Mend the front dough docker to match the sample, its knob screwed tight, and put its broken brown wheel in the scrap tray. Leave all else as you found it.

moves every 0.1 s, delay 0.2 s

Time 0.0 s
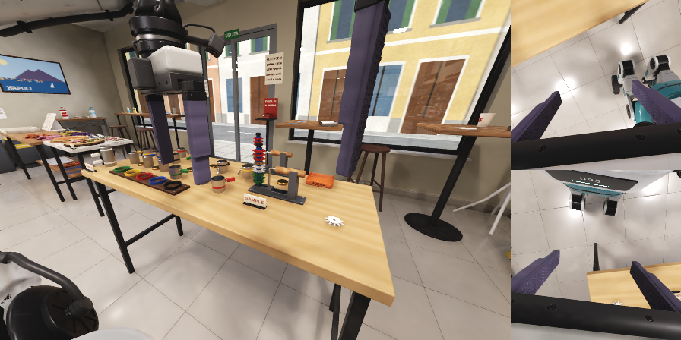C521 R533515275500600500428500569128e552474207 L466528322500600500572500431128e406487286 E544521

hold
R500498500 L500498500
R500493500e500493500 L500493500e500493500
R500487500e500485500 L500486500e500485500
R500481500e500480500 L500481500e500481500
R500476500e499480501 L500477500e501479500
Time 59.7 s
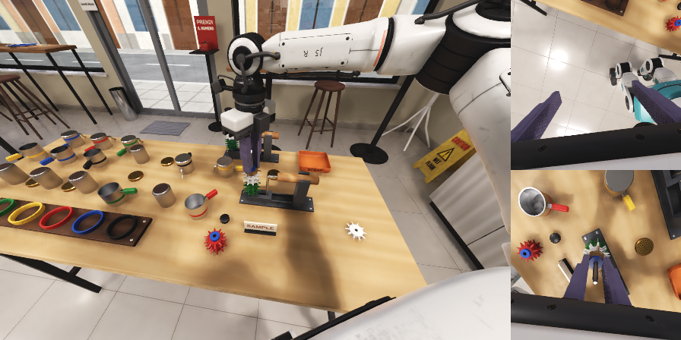C542 R496581340500600500568500574023e567508315 L399520244500600500595500532128e403479173 E481542

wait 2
R500493500
R500485500
R500477500
R500472500
R500470500
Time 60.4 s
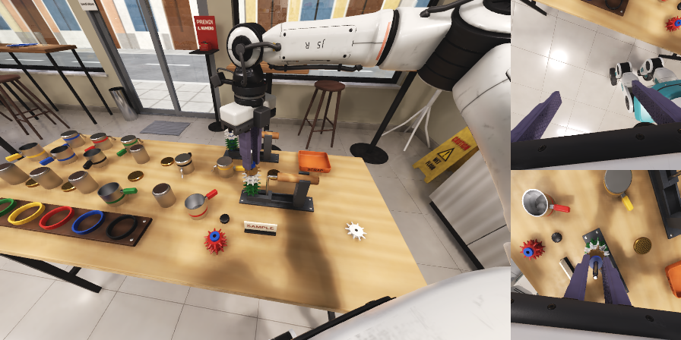C542 R496576340500600500568500574023e567507314 L399520244500600500595500532128e403479173 E481542

R500471500
R500478500e497489494
R500485500
R500492500
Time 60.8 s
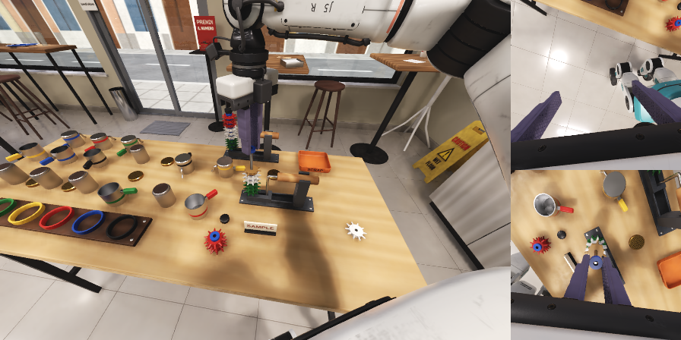C542 R496562340500600500568500574023e566501311 L399520244500600500595500532128e403479173 E481542

hold
hold
R499500493
R499500484
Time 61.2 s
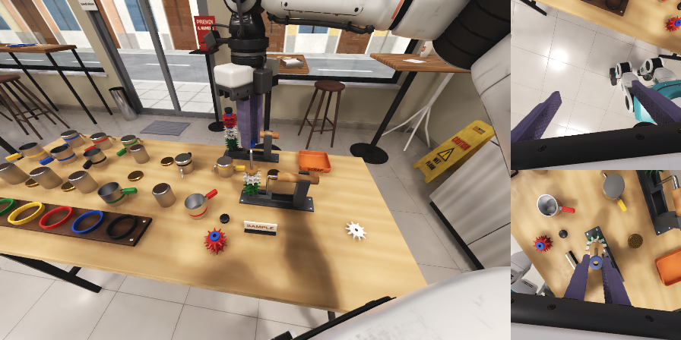C542 R496560340500600500568500574023e565500311 L399520244500600500595500532128e403479173 E481542

R498500473
R497500463
R495502453
R494505447
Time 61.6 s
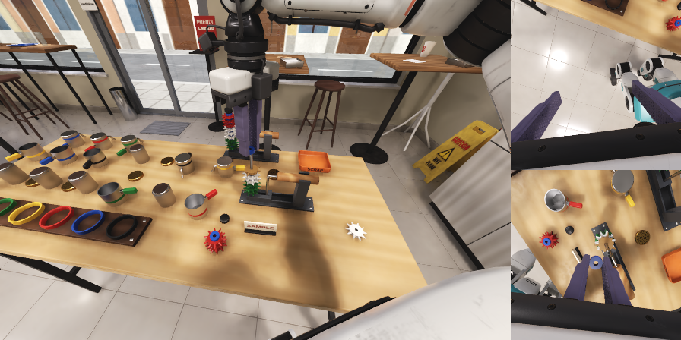C542 R495560330500600500568500574023e567499310 L399520244500600500595500532128e403479173 E481542

R495512447e500490494
R495520449
R496532456
R496541464
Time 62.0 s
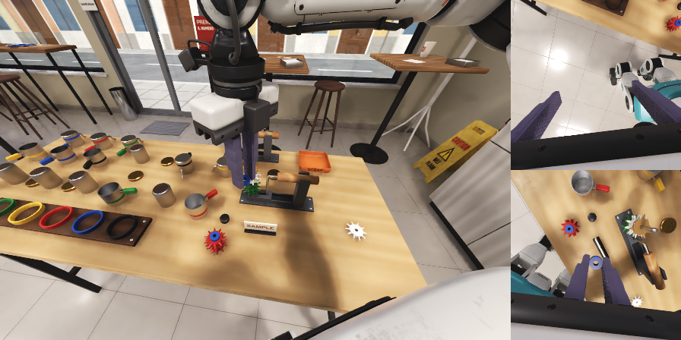C542 R493565308500600501568499574023e568495307 L399520244500600500595500532128e403479174 E481542

R497549475
R498553485
R499551493e487515509
R500547498
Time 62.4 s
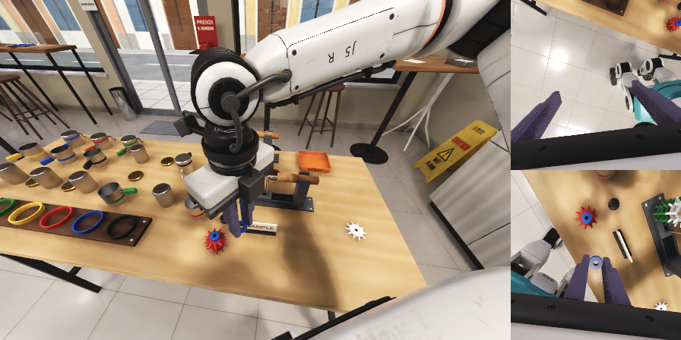C542 R492584294501600500568500574023e563497309 L399520244500600500595500532128e403479173 E481542

R500542499
R500538500
R500530500
R500522501
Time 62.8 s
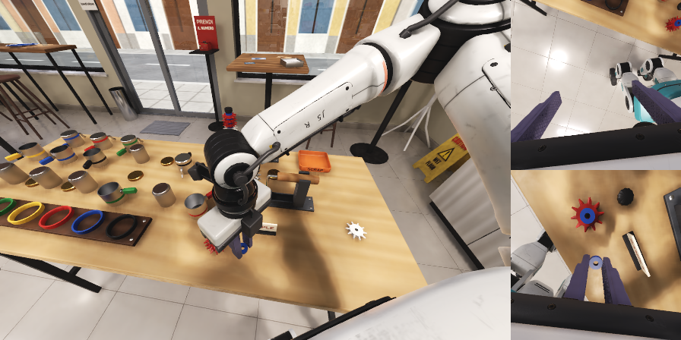C542 R492604292501600499568500574023e557504313 L399520244500600500595500532128e403479173 E481542

R500515501
R500510500500500501511
hold
R500501500
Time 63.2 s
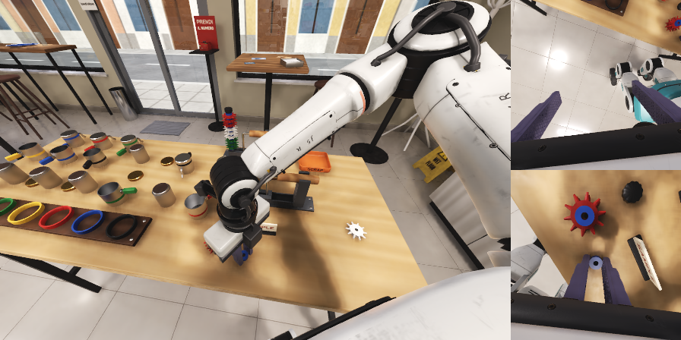C542 R492613292500600500568500574023e554510316 L399520244500600500595500532128e403479173 E481542

R500500500
hold
hold
hold
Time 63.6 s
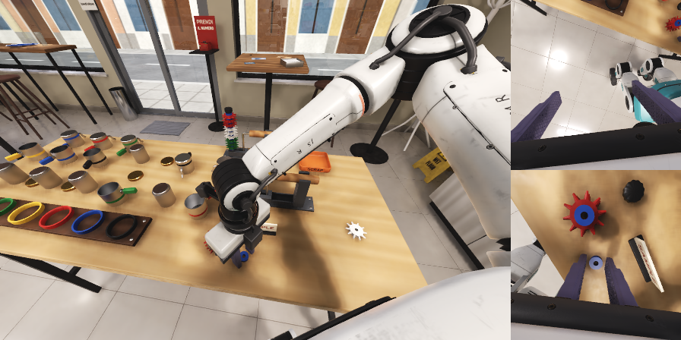C542 R492614292500600499568501574034e554510316 L399520244500600500595500532128e403479174 E481542

hold
R500492500
R500482500
R500470500
R500459500
R500450501e513475488
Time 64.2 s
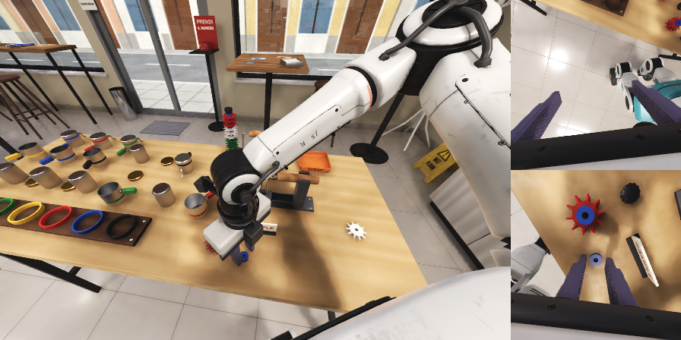C542 R492608292499600499568501574034e555508315 L399520244500600500595500532128e403479173 E481542

R500444501500500499503
R500442504
R501443510500501500508
R502447521
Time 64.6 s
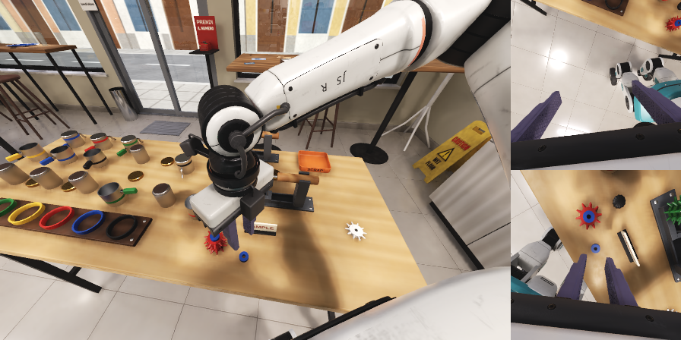C542 R492586293500600500568500574034e561499311 L399520244500600500595500532128e403479174 E481542

R503452531500500499509
R504462542
R505473551500500500509
R506485556500500500500e500506504
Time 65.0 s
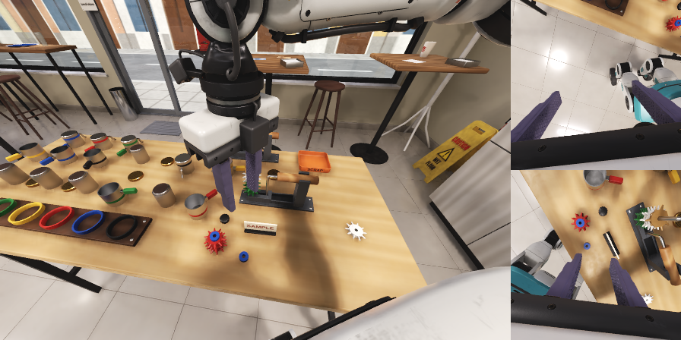C542 R493561306500600500568500574051e568494307 L399520244500600500595500532128e403479173 E481542

R506494556500500499506e495507505
R504499548e493508506
R503501539501500500503e493507505
R503505530
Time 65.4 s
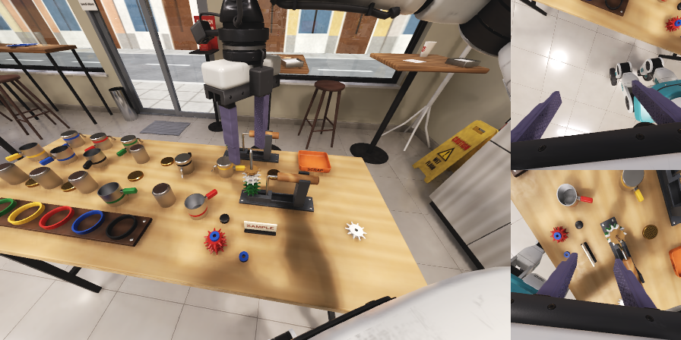C542 R495556327500600499568501574066e568496308 L399520244500600500595500532128e403479173 E481542

R502508521
R501511512
R500512505
R500508502
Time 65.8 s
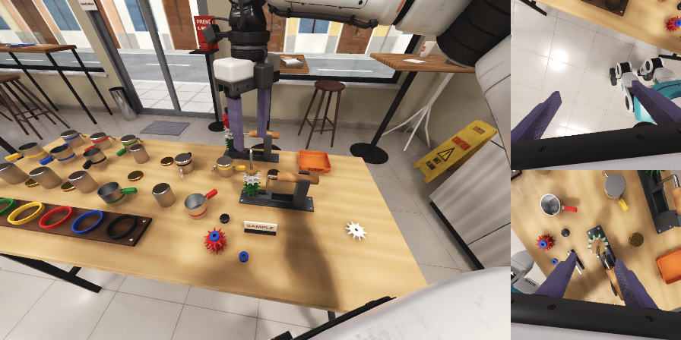C542 R496559339500600499568501574069e565499310 L399520244500600500595500532128e403479173 E481542

R500503500
hold
hold
R500507500
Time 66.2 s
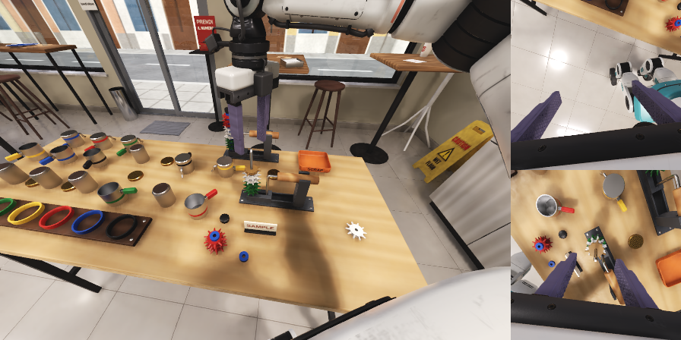C542 R496561340500600500568501574069e566501311 L399520244500600500595500532128e403479173 E481542

R500516500500501500500
R500525499
R500529499
R499531500
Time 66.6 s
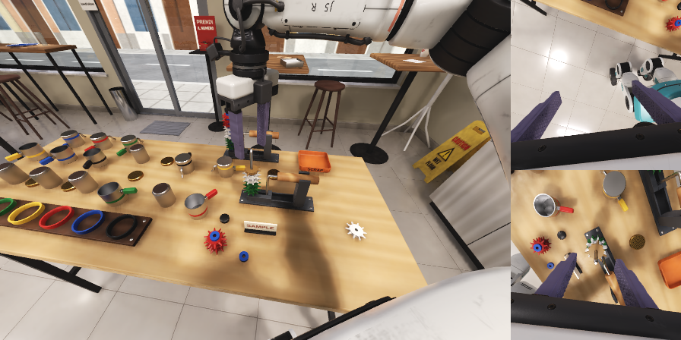C542 R496566340500600500568500573069e566502312 L399520244500600500595500532128e403479173 E481542

R499530500
R500525500
R501517500
R500508500
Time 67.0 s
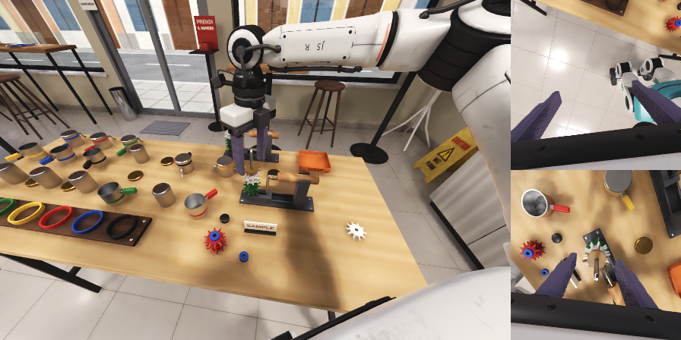C542 R496580339500600499568500573069e567507314 L399520244500600500595500532128e403479173 E481542

hold
hold
R500500500500500500478
hold
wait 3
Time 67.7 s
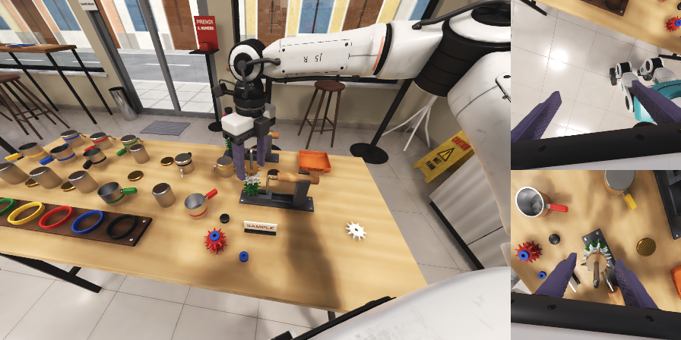C542 R496583339500600500568501573069e567509315 L399520244500600500595500532128e403479173 E481542

hold
hold
R500500500500500500492
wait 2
R500492500
R500483500
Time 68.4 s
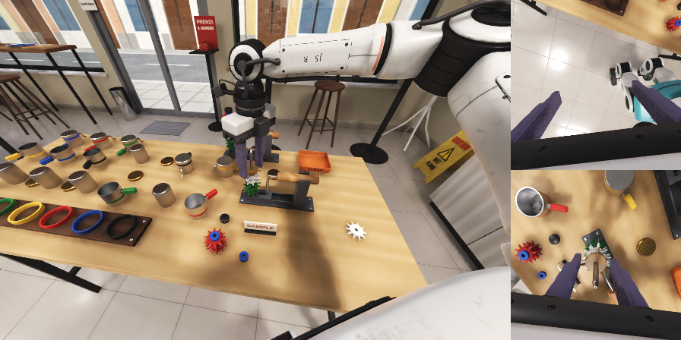C542 R496583339500600500568501573053e567509315 L399520244500600500595500532128e403479173 E481542

R500475500e498487495
R500469500
R500467500
R500469500
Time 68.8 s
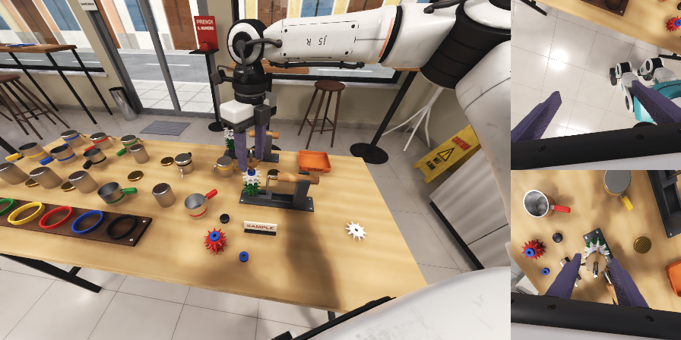C542 R496573339500600500568501573053e567505313 L399520244500600500595500532128e403479173 E481542

R500475500
R500482500
R500491500
hold
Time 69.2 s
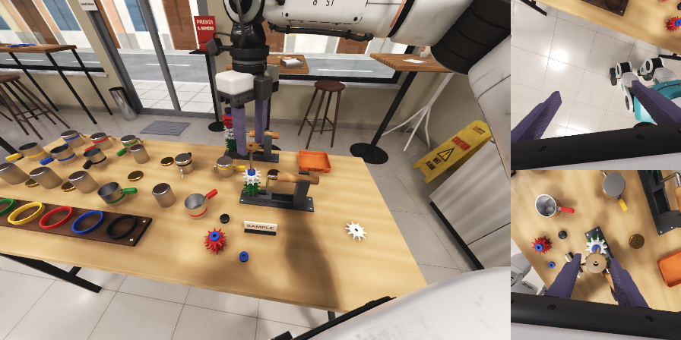C542 R496562339500600500568501573053e566501312 L399520244500600500595500532128e403479174 E481542

hold
R507500505
R516500511
R527501518
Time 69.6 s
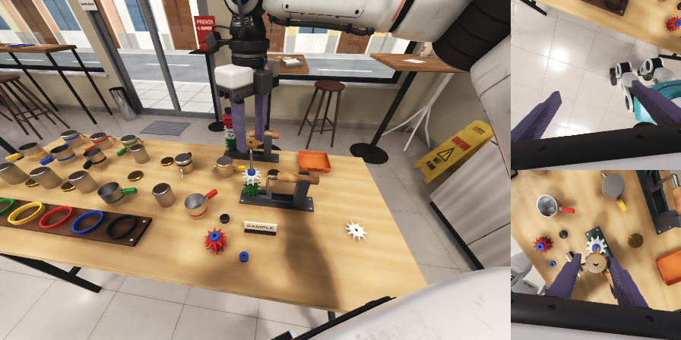C542 R497561340500600500568500573053e566500311 L399520244500600500595500532128e403479173 E481542

R537501525
R546500530
R551500533e524505496
R552500535
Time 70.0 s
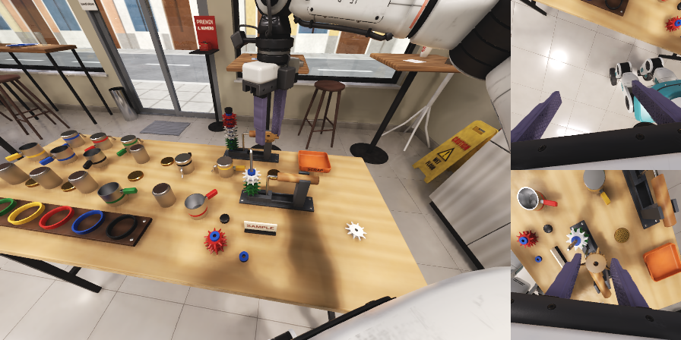C542 R510561349499600499568501573053e573503311 L399520244500600500595500532128e403479173 E481542

R552500535
R552505534
R550510534
R547520532
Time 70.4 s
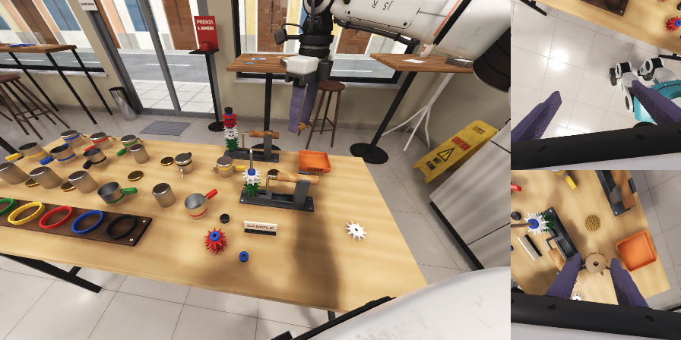C542 R534561364499600499568501573053e583506310 L399520244500600500595500532128e403479173 E481542

R542531528
R533544522
R523552516
R513551509e507518502
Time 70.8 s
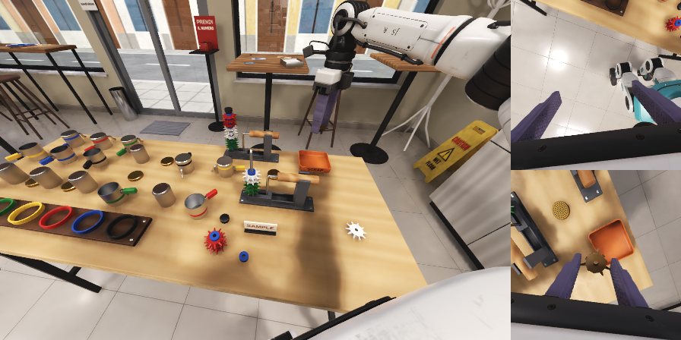C542 R554572377499600499569501573053e587513311 L399520244500600500595500532128e403479173 E481542

R505544504
R500532501
R500521500
R500510500
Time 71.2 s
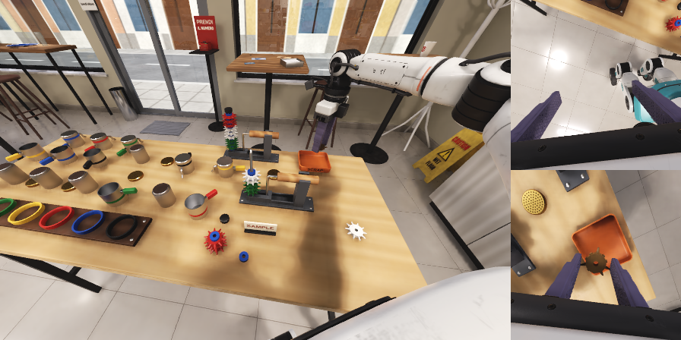C542 R559593381500600499568501573053e589522313 L399520244500600500595500532128e403479173 E481542

hold
hold
hold
hold
R500505504
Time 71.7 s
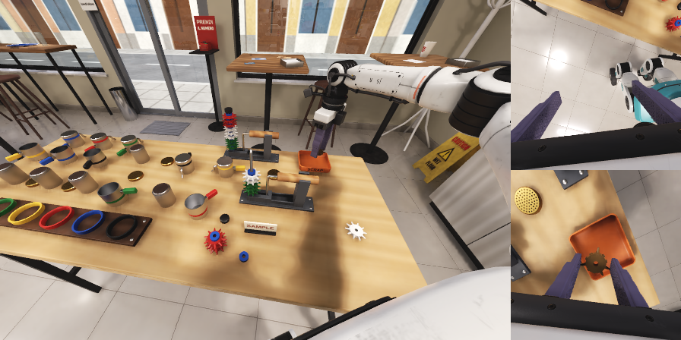C542 R559597381500600500568500573053e590524313 L399520244500600500595500532128e403479173 E481542

R500512508
R500521510
R500527509
R501526506
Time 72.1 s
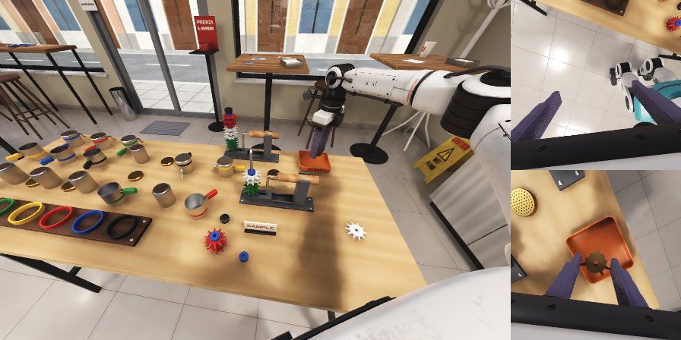C542 R559601383500600499568501573053e588526314 L399520244500600500595500532128e403479173 E481542

R500522502
R500516500
R500511500501500500510
hold
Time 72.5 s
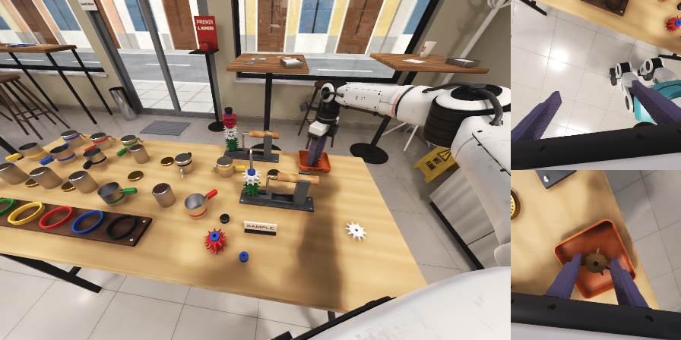C542 R559612385500600499568501573053e585531316 L399520244500600500595500532128e403479173 E481542

hold
hold
R500500500
hold
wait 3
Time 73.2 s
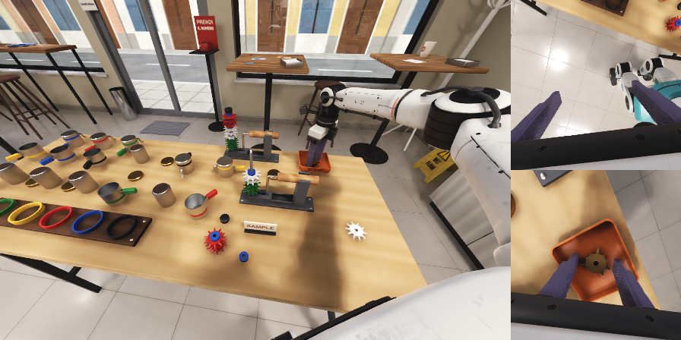C542 R559614385500600500568500573063e585533316 L399520244500600500595500532128e403479173 E481542

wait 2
R500492500
R500481500
R500468500
R500459500
R500457499
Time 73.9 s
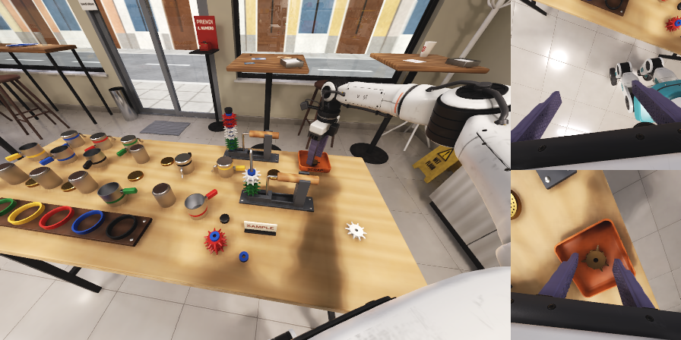C542 R559608385500600500569500573063e586531316 L399520244500600500595500532128e403479173 E481542

R501460496
R502465489e508481493
R503471480
R505481471
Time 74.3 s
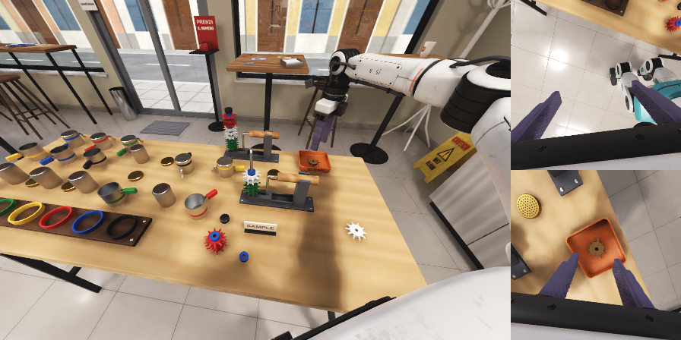C542 R559588383500600500568500573063e588521313 L399520244500600500595500532128e403479173 E481542

R506491463499500500503
R507497455
R508499448
R509500442
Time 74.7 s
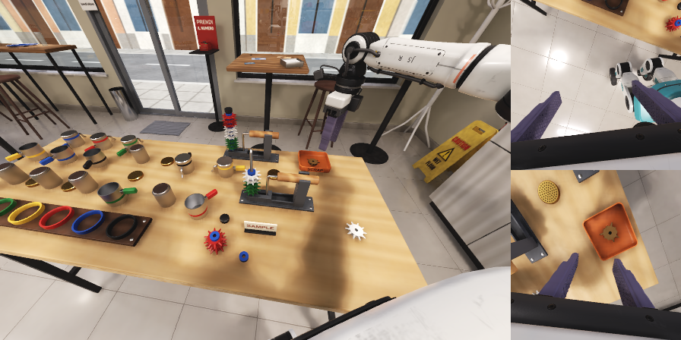C542 R561582370500600500568500573063e598518307 L399520244500600500595500532128e403479173 E481542

R510500439e537511465
R510500438
R509501439
R509501444498500500503
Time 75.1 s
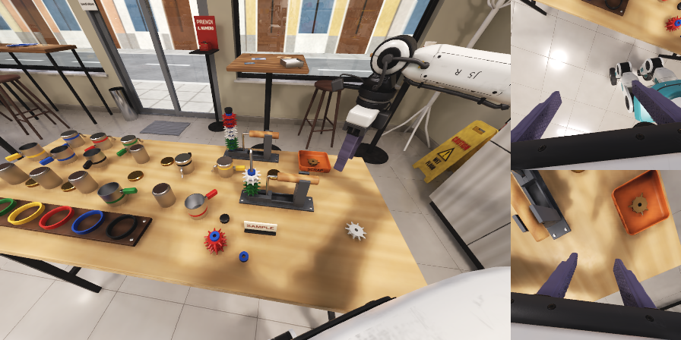C542 R565582344500600501568499573066e616522292 L399520244500600500595500532128e403479174 E481542

R508501451
R507506458
R506513464
R504523474
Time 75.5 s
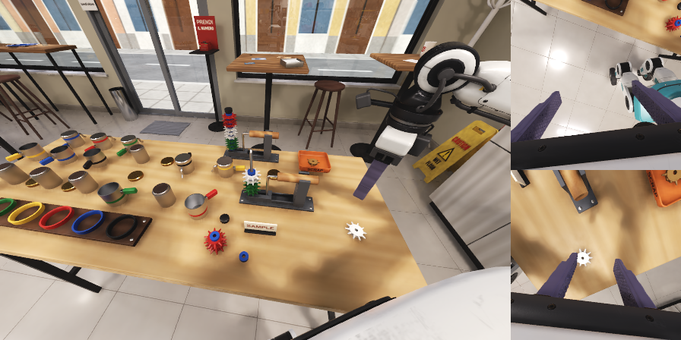C542 R569583318500600501568500573068e629534275 L399520244500600500595500532128e403479174 E481542

R502531483
R501536492
R501537497500500500500
R500530499
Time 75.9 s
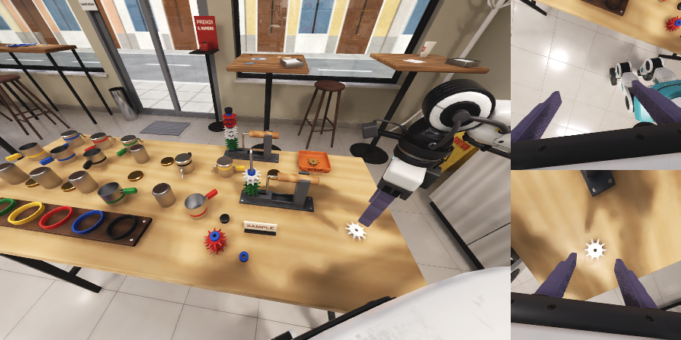C542 R570594310500600500568500573069e631540269 L399520244500600500595500532128e403479173 E481542

R500520500
R500510501
hold
hold
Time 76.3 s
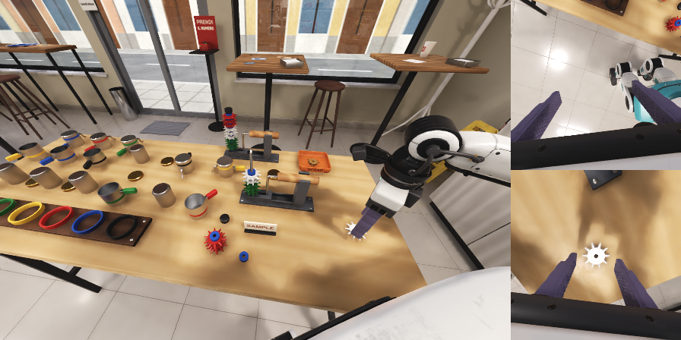C542 R571606310500600500568500573069e632541266 L399520244500600500595500532128e403479173 E481542

hold
R500508500500509500500e499504499
R499516500500517500500e500502501
R499518500500513500500
R500517499500505500480
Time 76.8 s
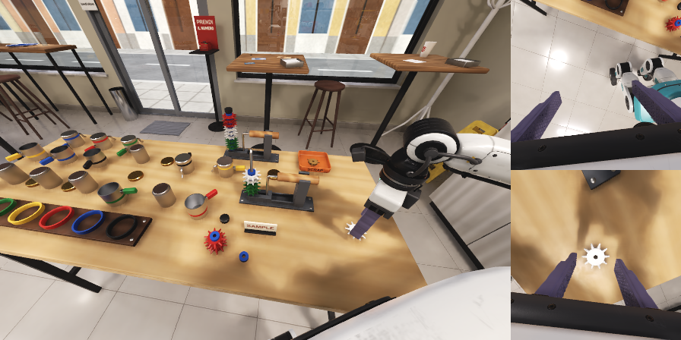C542 R571608310500600500575500566069e632542266 L399520244500600500595500532128e403479173 E481542

R500510500
hold
R500500501500500500500
hold
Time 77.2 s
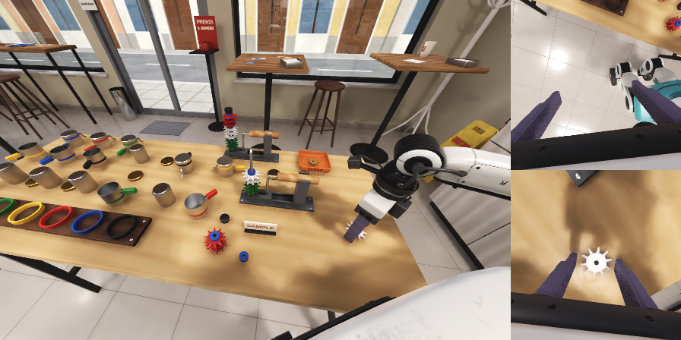C542 R570614310500600500580500560069e632542267 L399520244500600500595500532128e403479173 E481542

hold
hold
R500500500500500500493
R500500500500500500504
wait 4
R500492500
R500482500
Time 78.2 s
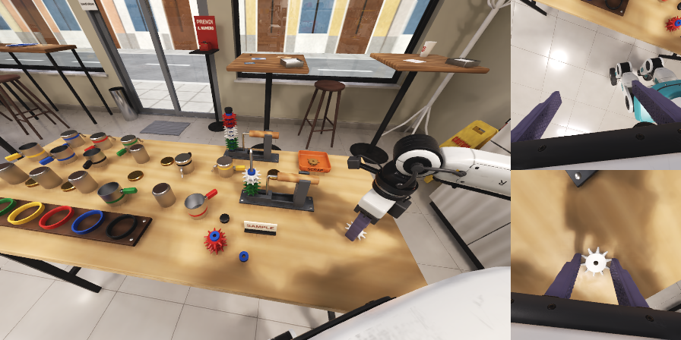C542 R570614310500600500580500560053e632542267 L399520244500600500595500532128e403479173 E481542

R500472500
R500464500
R500459500
R499456500
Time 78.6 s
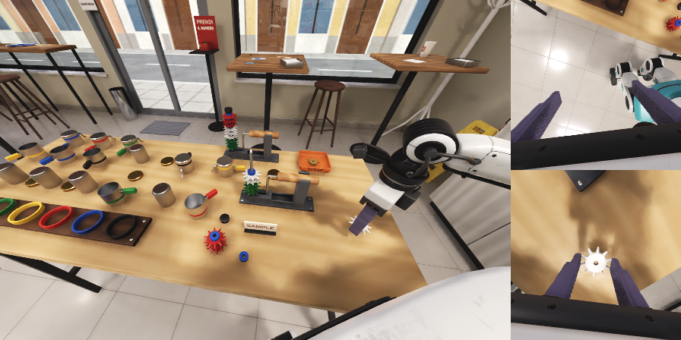C542 R570604310500600500580500560053e632542266 L399520244500600500595500532128e403479173 E481542

R498450501
R495445502
R487445505
R478449509500499500500e483463529
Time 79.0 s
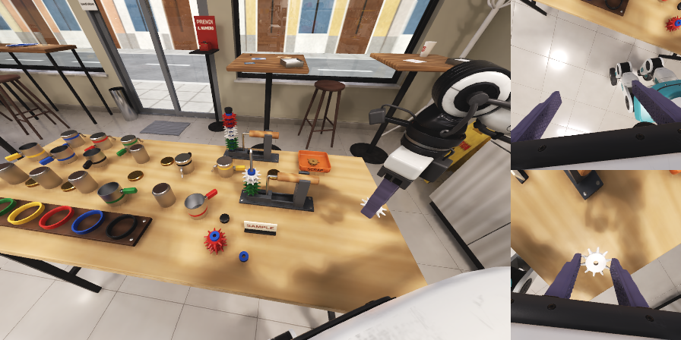C542 R570583310500600500580500560053e631538270 L399520244500600500595500532128e403479174 E481542

R468457513500497500500e475458533
R459465517500497500500
R451478519499497500500
R447487521500497500500
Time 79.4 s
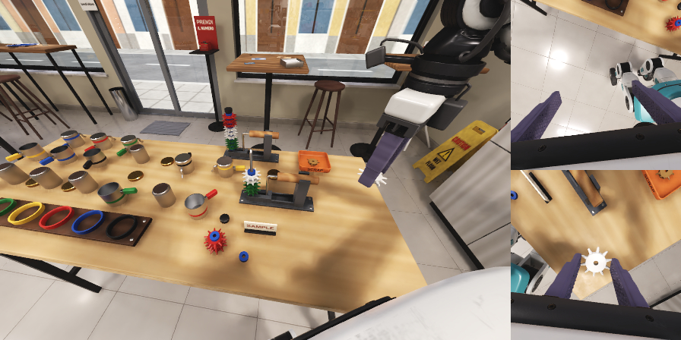C542 R558562315500600500578500562053e623524283 L399520244500600500595500532128e403479174 E481542

R445495522501496501500
R445499522501496501500e457478526
R445501523501496501500e453481524
R445501523501496501500e451486522
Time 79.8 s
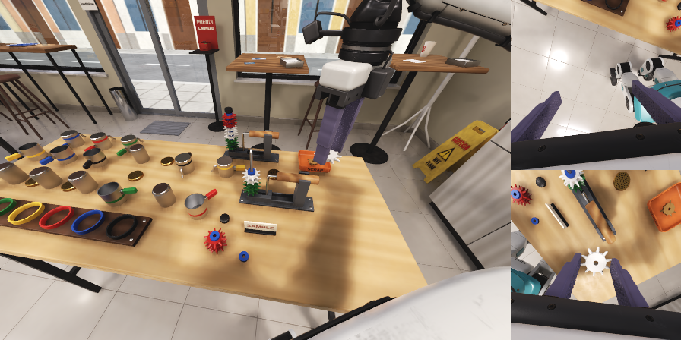C542 R532556325501600499575500567053e600506301 L399520244500600500595500532128e403479173 E481542

R446501522501496501500
R449501521501497501500
R458501518501497501500
R468502514
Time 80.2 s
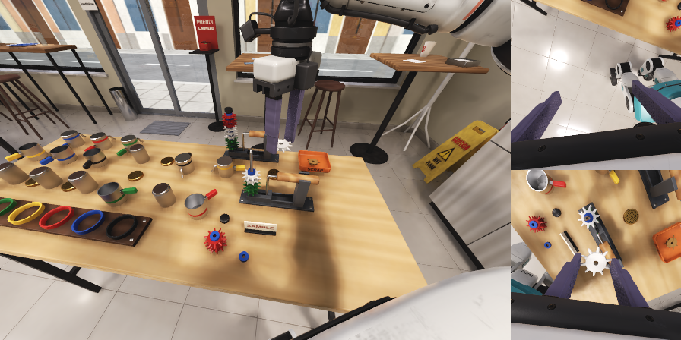C542 R508556334501600499571500571053e577502309 L399520244500600500595500532128e403479173 E481542

R478505510501499501500
R485508507
R492511505500499500500
R497512502500499500500
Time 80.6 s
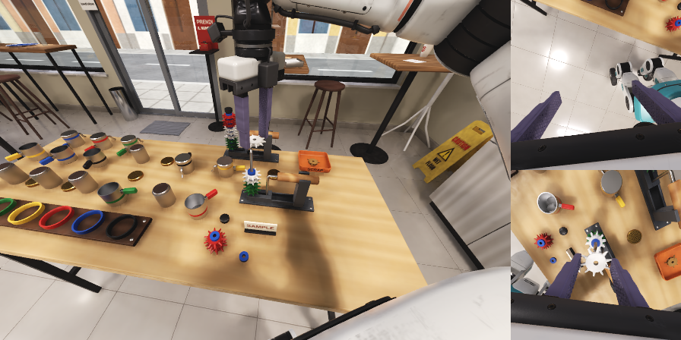C542 R498558339500600500569500572053e568502312 L399520244500600500595500532128e403479173 E481542

R500508501
hold
hold
hold
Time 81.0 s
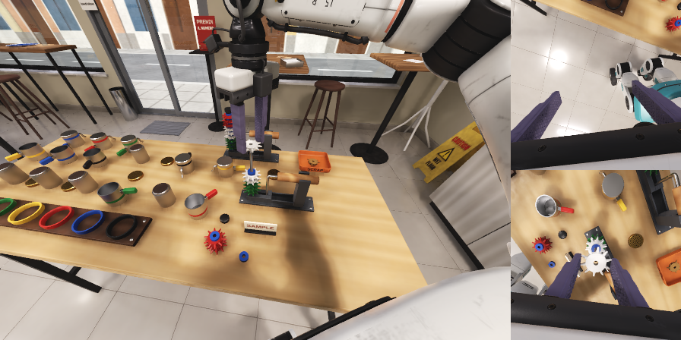C542 R496562340500600500569500573053e566504313 L399520244500600500595500532128e403479173 E481542

R500501499
R500503500
R499505500
R499506500
R500506500
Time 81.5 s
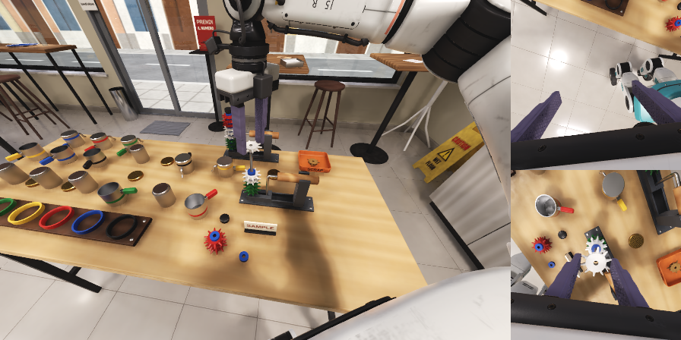C542 R496563340500600500569500573053e566504313 L399520244500600500595500532128e403479174 E481542

R501505500
R500505500
R500505500
R500504500
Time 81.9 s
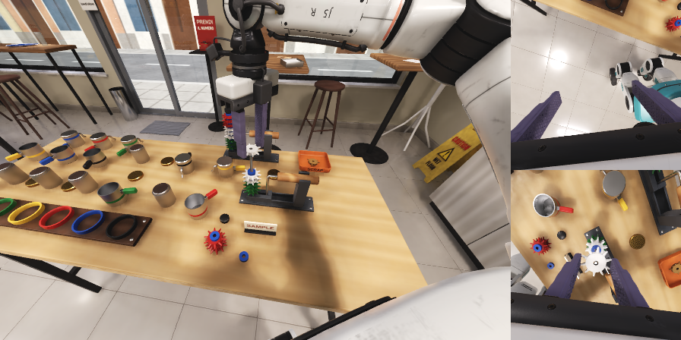C542 R496565339500600500569500573053e566505314 L399520244500600500595500532128e403479173 E481542

hold
hold
R500501500
R500509500
R500518500
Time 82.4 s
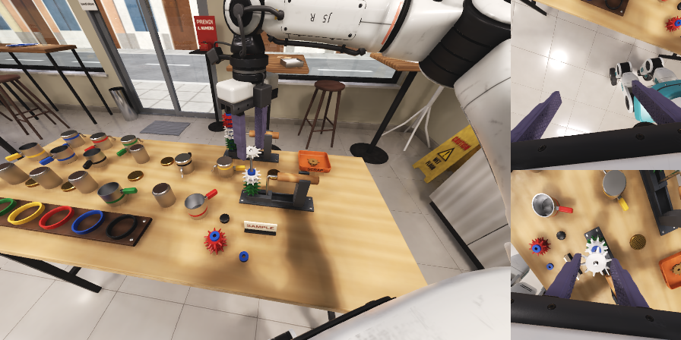C542 R496567339500600500569500573053e567506314 L399520244500600500595500532128e403479173 E481542

R500526501e502507503
R500529500
R500526500
R500519500500500500514
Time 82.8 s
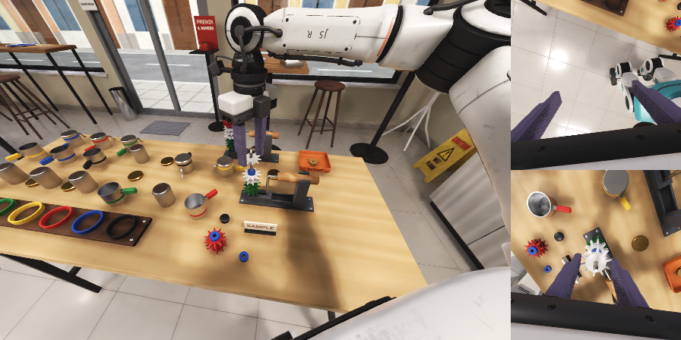C542 R496574340500600500569500573053e567508315 L399520244500600500595500532128e403479173 E481542

R500510500
hold
hold
hold
